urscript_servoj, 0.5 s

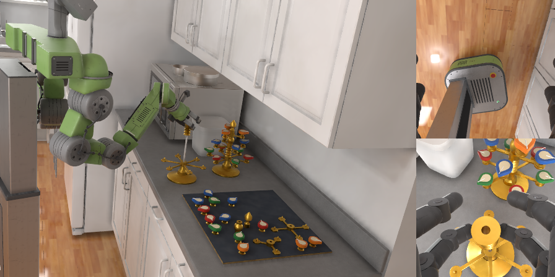R joints -14 -26 85 78 34 -103 123, 584 -63 260, 75 22 -62, 26 -97 -3, 42, tips 18 -29 146, 18 29 146, -18 19 145, -18 -19 145. L joints 76 -40 91 59 125 141 -143, 163 533 35, 0 0 -100, 98 -21 0, 126, tips 18 74 147, 18 -74 147, -18 -74 147, -18 74 147. Torso joints 758. Base. Camera -496 -1610 893, 57 74 -35, 81 -57 13
servoj([-0.2469, -0.4521, 1.4786, 1.3672, 0.5904, -1.8006, 2.1454]) # right
rq_move(170) # right
set_thumb([0.018, -0.029, 0.146]) # right
set_index([0.018, 0.029, 0.146]) # right
set_middle([-0.018, 0.019, 0.145]) # right
set_ring([-0.018, -0.019, 0.145]) # right
servoj([1.3300, -0.6998, 1.5910, 1.0229, 2.1820, 2.4689, -2.4984]) # left
rq_move(0) # left
set_thumb([0.018, 0.074, 0.147]) # left
set_index([0.018, -0.074, 0.147]) # left
set_middle([-0.018, -0.074, 0.147]) # left
set_ring([-0.018, 0.074, 0.147]) # left
set_torso([0.758])
set_base([0.000, 0.000, 0.0000])

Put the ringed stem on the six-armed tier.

servoj([-0.2441, -0.4655, 1.4609, 1.3793, 0.5805, -1.7766, 2.1320]) # right
rq_move(169) # right
set_middle([-0.018, 0.003, 0.138]) # right
set_ring([-0.018, -0.003, 0.138]) # right
servoj([1.3298, -0.7002, 1.5906, 1.0237, 2.1823, 2.4685, -2.4980]) # left
